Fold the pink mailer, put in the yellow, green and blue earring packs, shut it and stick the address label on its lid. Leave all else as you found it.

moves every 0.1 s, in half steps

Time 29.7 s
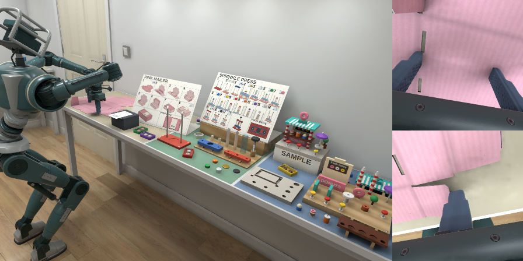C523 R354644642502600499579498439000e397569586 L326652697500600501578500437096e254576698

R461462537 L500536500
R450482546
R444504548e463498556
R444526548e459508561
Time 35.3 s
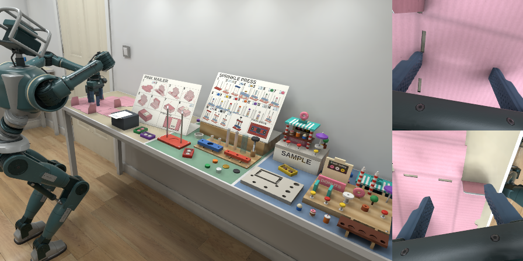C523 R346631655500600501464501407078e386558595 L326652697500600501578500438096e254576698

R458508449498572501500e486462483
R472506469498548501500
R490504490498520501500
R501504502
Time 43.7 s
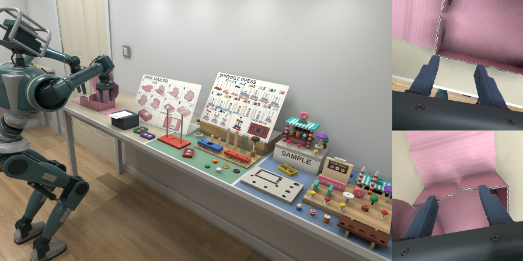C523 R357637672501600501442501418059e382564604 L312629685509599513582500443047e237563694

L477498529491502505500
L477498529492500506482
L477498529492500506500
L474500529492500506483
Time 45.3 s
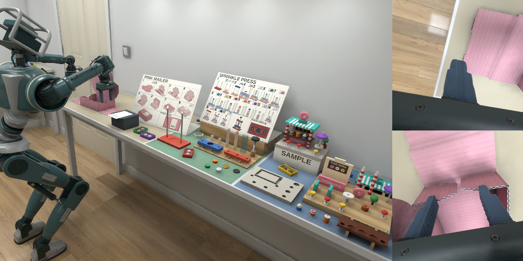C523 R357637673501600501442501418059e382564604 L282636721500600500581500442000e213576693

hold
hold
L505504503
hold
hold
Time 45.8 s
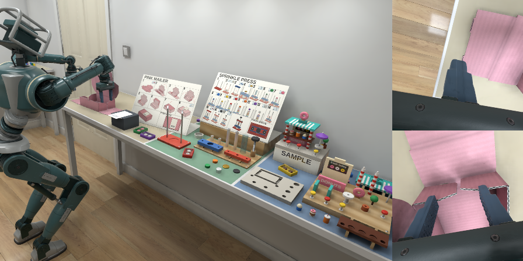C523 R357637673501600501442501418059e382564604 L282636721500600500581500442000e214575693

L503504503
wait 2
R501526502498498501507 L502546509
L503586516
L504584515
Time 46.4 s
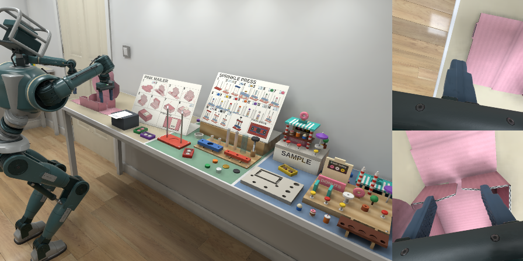C523 R357636673501600502443502418065e382564604 L282645723499600500581500442000e215578694

R500528500 L511558507
L516530497
L518508491
L515494490
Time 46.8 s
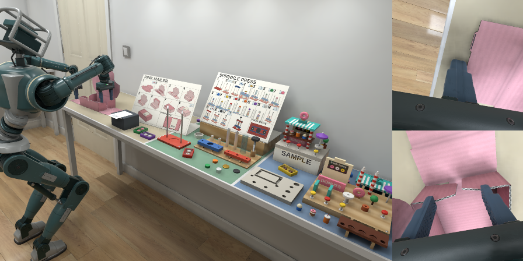C523 R357636673501600502443502418065e382564604 L285653722500600500581501442000e218581696

L507482497497500497500
L511472494489500486500e481494492
L515468493481500474500e471500490
L521466488478500469500
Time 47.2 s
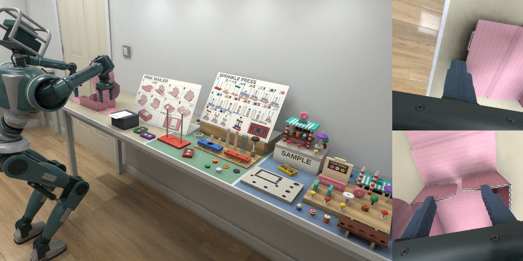C523 R357636673501600502443502418065e382564604 L285648722508599494581490442000e214580694

L527466483476502468500
L534472478476502468500
L537480475476500468516
L534482478476500470500
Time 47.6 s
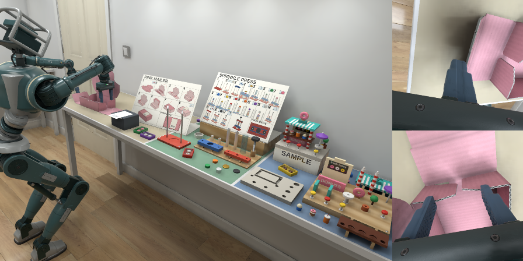C523 R357636673501600502443502418065e382564604 L291641717531593478575462446000e210583693

L530480480478500469530
L535476479478500469500
L541478474479500471528
L549486468484500480500
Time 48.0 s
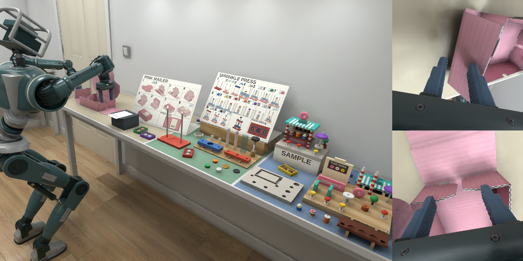C523 R357636673501600502443502418065e382564604 L298636712550579464564438454034e208586693

L553494464490500488524e515494506
L561506458494500492500
L563514457495500494500
L555512460498502501500
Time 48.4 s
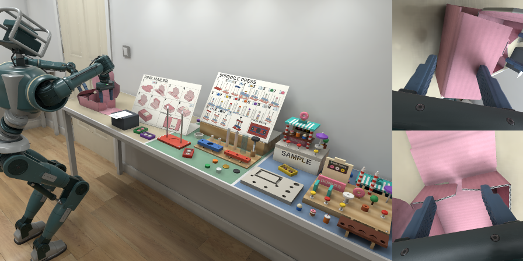C523 R357636673501600502443502418065e382564604 L311636704556572460559431458059e213586695

L544504469505500506500
L529504482516496513500
L515508496525492518496
L509510505531490519500
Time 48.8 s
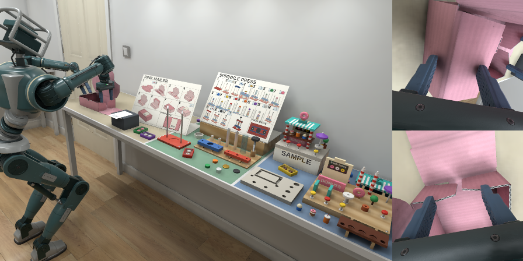C523 R357636673501600502443502418065e382564604 L318636699551581470566441453055e219582696

L509512511534490516500
L510512512534490516500e524460498
L509512511534490516500e529458497
L509512514535492515500e533460496
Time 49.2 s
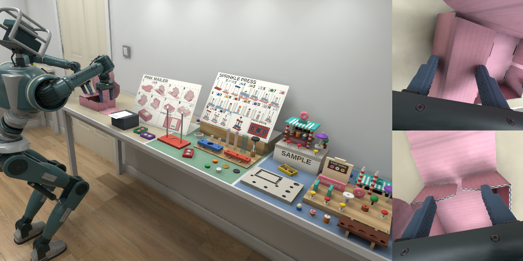C523 R357636673501600502443502418065e382564604 L319638701541591495575463446055e224574696

L509514514535492515497
L509516514536494512500
L509518514534496511495
L508518517536496507500
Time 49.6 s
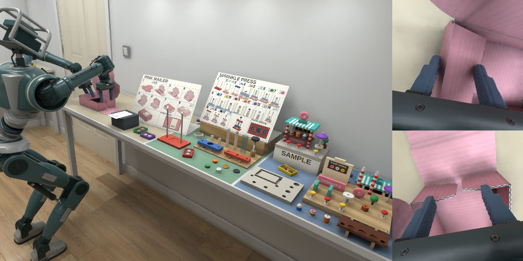C523 R357636673501600502443502418065e382564604 L321640703532592521580485442049e232567695

L508520517538496503492e532506505
L505524519536496497500e518518509
L504526520534498491490e510524510
L501522520527500489487e496534511
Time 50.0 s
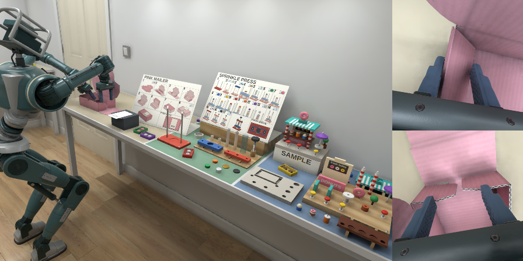C523 R357636673501600502443502418065e382564604 L322644706533582546581500442034e237569696

L497518518518500488480e479542512
L493516516511500491500
L490512516
L493510513
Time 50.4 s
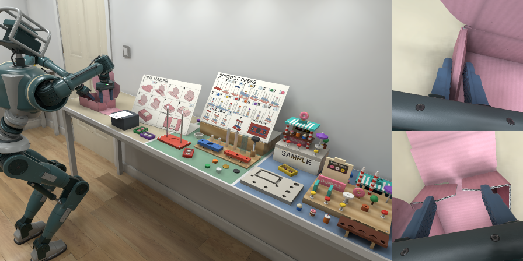C523 R357636673501600502443502418065e382564604 L320646708539575553581500441017e233575698

R502528499496500501500
L496508511498498501492
hold
L498506507500498503500
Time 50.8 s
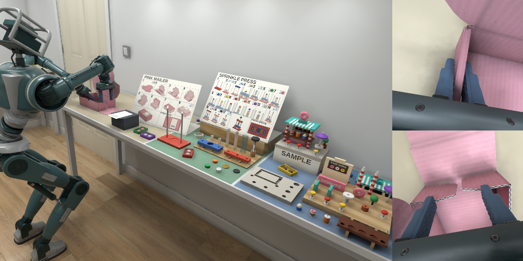C523 R357636673501600502442502418065e382564604 L320647709540575553581499441011e232575698

L498506507
L498514507
L496526508
L496540508
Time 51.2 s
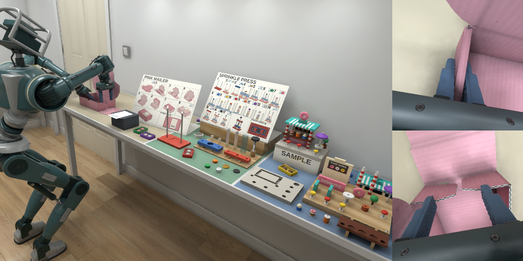C523 R357636673501600502442502418065e382564604 L320647709540574554581499441010e233576698

L498550507
L498552507
hold
hold
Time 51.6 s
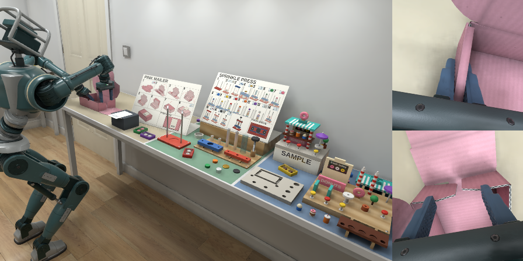C523 R357636673500600502442502418065e382564604 L320649709538576553581500441010e233576698

hold
R512496490496486501493 L499540508502500499510
R524468478496472501480e514480473
R533464474500462500500 L498534510
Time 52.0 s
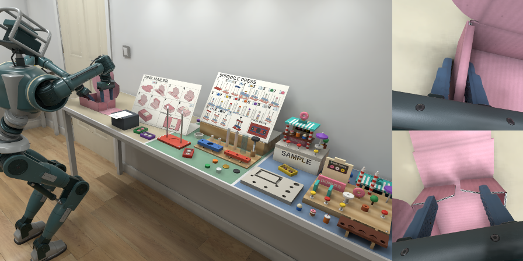C523 R360633670500600500451500413056e384563601 L320649708538577551581499441020e233576698

R539480469500456500474 L499528511
R542494466498452501500 L499528511506498498500
R544496465497446500480
R548504461499432498500
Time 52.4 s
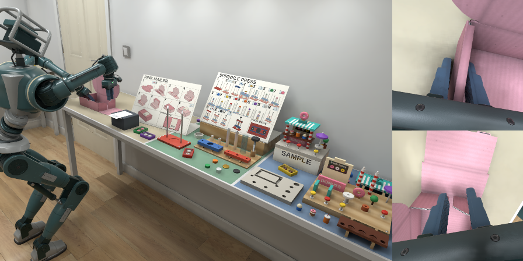C523 R368630662500600500486500401022e391563592 L320649708538577551581499441020e233576698

R554512459500416500488
R556518457498408501500e535520451
R555522460497404500490
R554522462499402498500
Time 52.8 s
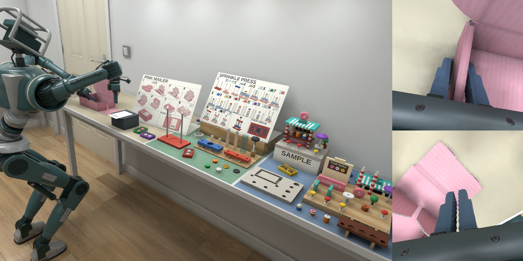C523 R380633653500600500550500413001e399567581 L320649708538577551581499441020e233576698

R549520463499410498500
R531514478497444500500
R512506496
hold
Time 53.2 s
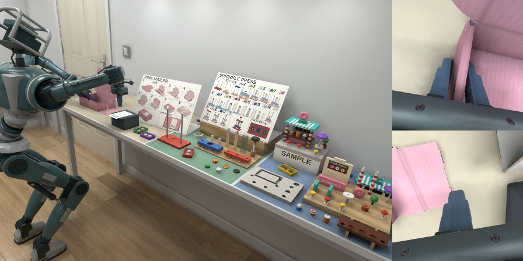C523 R387635647500600500582500443000e403571575 L320649708538577551581499441020e233576698

R501502504500500500500
hold
R501510504
R504546505
R506582508500502500500e503528513
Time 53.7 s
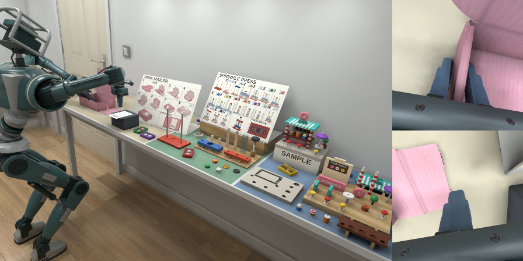C523 R387637647500600501582500443000e403573575 L320649708538577551581499441020e233576698

R506582511
R502558512
R493532513
R484510515
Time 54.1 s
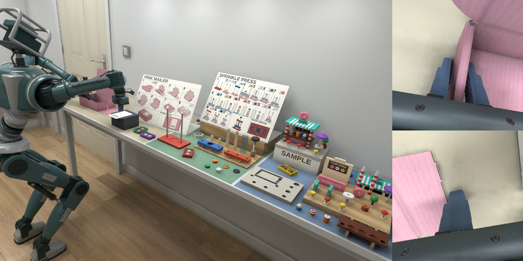C523 R387651649500600500582500442000e403578579 L320649708538577551581499441020e233576698

R486494514
R493482508500500503500
R492472509509500514500
R487468513519500526500
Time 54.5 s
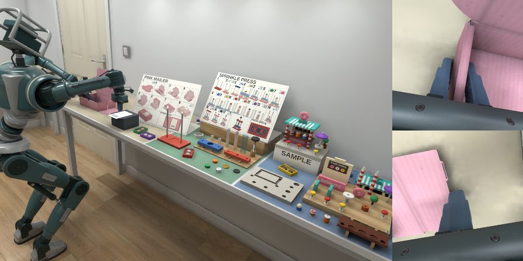C523 R386648650497600502581504442000e403577578 L320649708538577551581499441020e233576698

R481468518522500531500
R475468523524500532500
R469474525524500532500
R466482528524498532516
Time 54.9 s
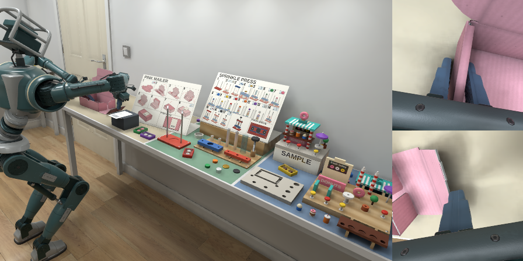C523 R382641653475595519577531445000e407581570 L320649709538577551581499441020e233576698

R467484526521498532500e508524481
R470480524521500532530e506518479
R467478526522500531500e506526485
R461480531521500529526e503526495
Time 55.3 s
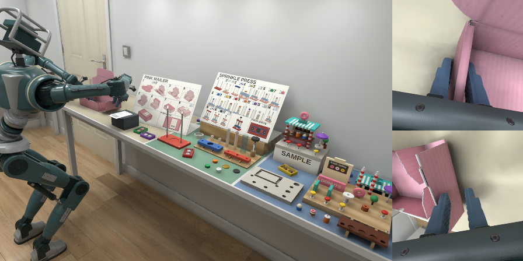C523 R375636658454582533567557452027e408586566 L320649708538577551581499441020e233576698

R453486538515500521500e499516511
R449494542507500512522e496512529
R443506547506500508500e493512539
R441514548505500506500e490508544
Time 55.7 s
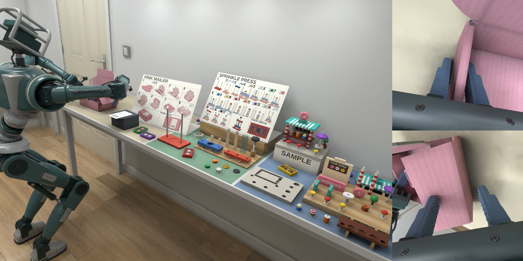C523 R363634666445573540560568458058e407589571 L320649709538577551581499441020e233576698

R446512544500500500500
R456506535495500494500
R476504525492504481500
R494508515490508469496
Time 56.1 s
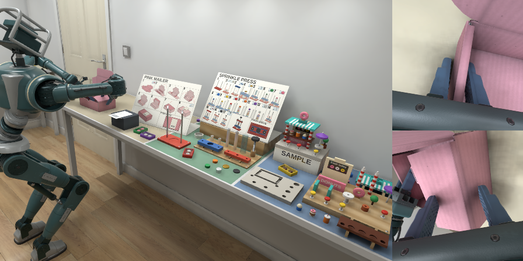C523 R354635673447575539561566457058e404586581 L320649709538577551581499441020e233576698

R502510512492510465500
R504512512494510464495
R507510515494510464500
R507510515495510463500
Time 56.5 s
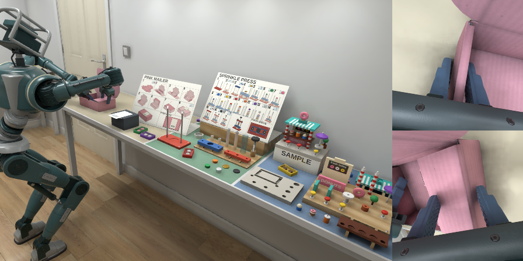C523 R354636675475589538574543448053e398574587 L320649709538577551581499441020e233576698

R509512514495508463500e461448537
R509514514497506464500e457454540
R510516515498506463500
R510518515500504462496
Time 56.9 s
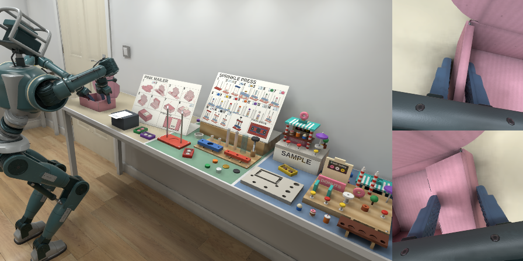C523 R356638677503593537580520443053e389564596 L320649709538577551581499441020e233576698

R511518514504504463500
R511518514509504464491
R514522511515502467500
R513526513519500472490
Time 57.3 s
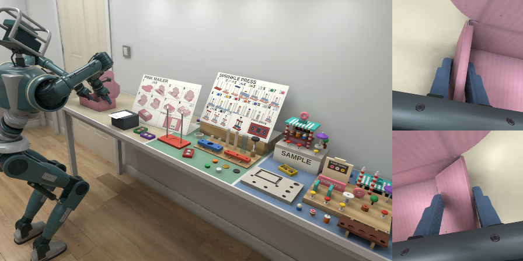C523 R358641679527587541581503442042e381560602 L320649709538577551581499441020e233576698

R516524507519500479486
R514520504518498488490
R513518500511498494490
R515518496503500497490
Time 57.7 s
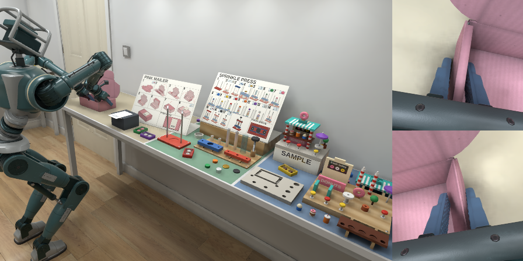C523 R361644680538575554582500443023e380560603 L320649709538577551581499441020e233576698

R513514497500502500490
R509510498498502501490
hold
hold
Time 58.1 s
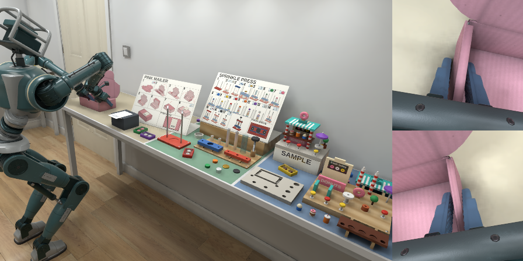C523 R362645679538575554582500443014e381560603 L320649709538577551581499441020e233576698

R506514501
R506528501497502500494
R506540501
R504548502
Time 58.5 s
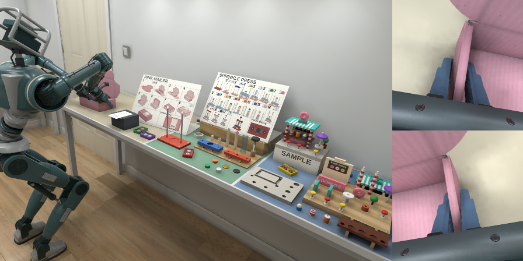C523 R363646679539574555582500442010e381561604 L320649709538577552581499441020e233576698

R504548502
R504546502
hold
hold
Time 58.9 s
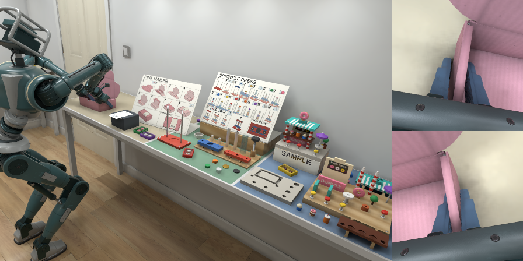C523 R363648679538576553582500442010e381562604 L320649709538577552581499441020e233576698

R504536505502500499510 L497486505498498504514
R504526505500500500523 L493442501488498510522
R504488502497502503500 L485402484479494515500
R505444496491504505515 L469396456465490521522
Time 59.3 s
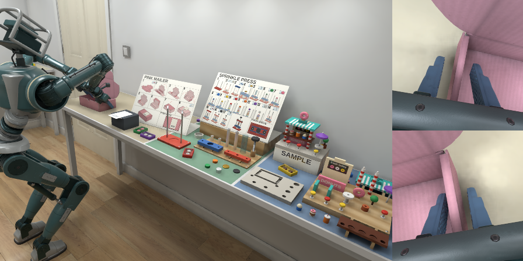C523 R362648678536579550582500442033e381561603 L318638707530584544583500444042e231569696

R506406482483506511500 L454406427460482520500e481444477
R513400462478512518507 L443422407461474519519e480452478
R535424438486522514500 L438434401463472517500e481464480
R560446418492532506508 L438438401464470516520e479470481
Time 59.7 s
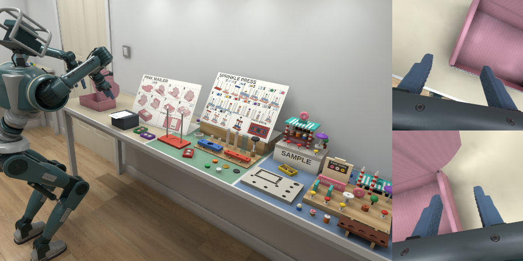C523 R365630673531587538577500437046e384551591 L308622692514596524590498456069e226559691

R571458406498538501500 L437436400464470516500e478472479
R574462407500542500507 L442440406465472518500
R575462406500542500500 L462464441478482510500
R575462406499542498508 L486488480491494505500
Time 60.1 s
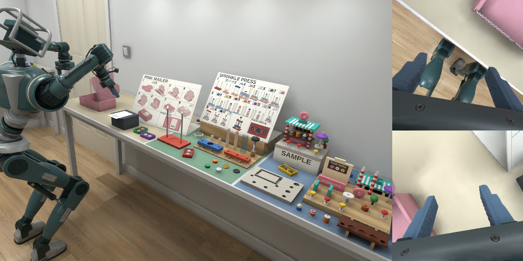C523 R383619650540588525553500415061e390546572 L295609672501600502597500477084e222555687

R575464406499542498500
R574464407500542497508e527518416
R574462407500540497500e530532416
R575462406499540498508e526538417
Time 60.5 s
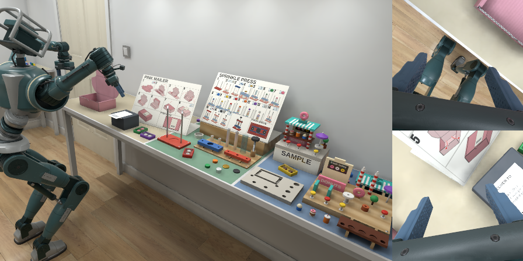C523 R397612633547587514529500404077e396549554 L295608672500600500597500477084e222555687

R574462404500542500500
R574462404500542497507
R572462405500542497500
R572462405499542498508
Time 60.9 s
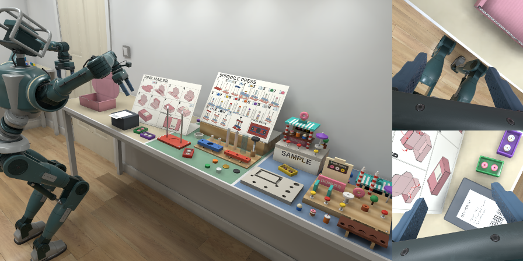C523 R415602610549587498495500400092e398556537 L295608672500600500597500477084e222555687

R572462405499542498500
R566464410499538498500
R541478443499524498500
R515492480
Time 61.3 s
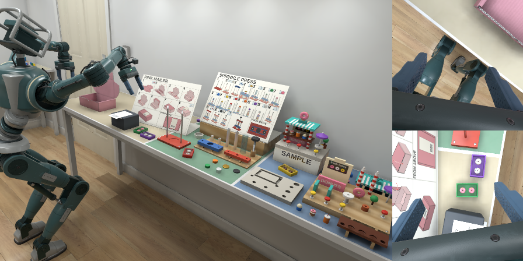C523 R428595593547587485470500405100e398562528 L295608672500600500597500477084e222555687

R504498499 L500502500
hold
hold
L500500500
R499500498 L499498498
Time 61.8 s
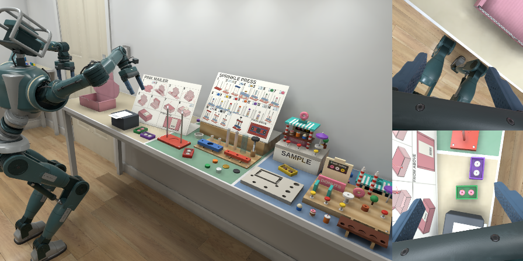C523 R428595593548587484469500405100e398562528 L295608672500600500597500477084e222555687

L497498497
R499500498
hold
hold
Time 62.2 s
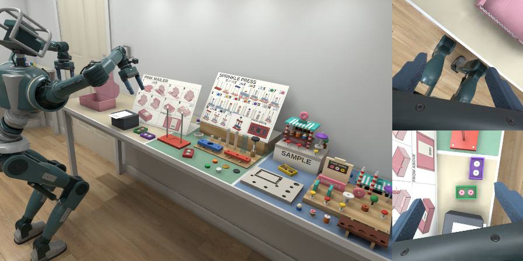C523 R428595592548587484469500405100e398562527 L295608671500600500597500477084e222555687

R499500521499482508497 L544492490502510499500
R499502540498462517500 L588484478502520499500e590464497
R502504547499454521497 L608482472502524499500e608462490
R499502547498454523493 L605482471503524497500e605474487
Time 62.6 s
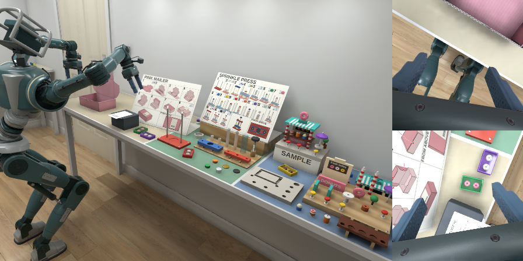C523 R428595600539592495496496400091e399561530 L313605667500600501593500464084e238549687

R496500549498454520500 L604482472503524497500e603482481
R498502548498452520497 L605482474503522497500e602488477
R498500545499454521500 L604482472503522497500e598492472
R497500544499454521497 L604482472502524496500e596498466
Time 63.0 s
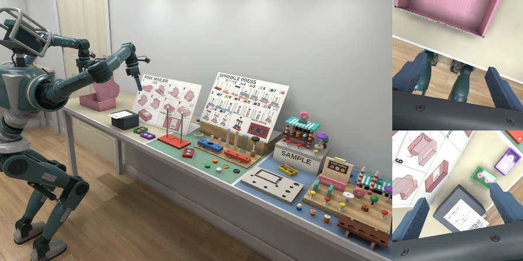C523 R427595611524597505532497405084e400560536 L336601661502600503586500448084e261546682

R495500545498454520500 L605482474502524496500e594504460
R497500541497456518500 L605482474503524497500e594508454
R497500525499472511500 L604480472503524497500e594512447
L595482474503522497500e584516445
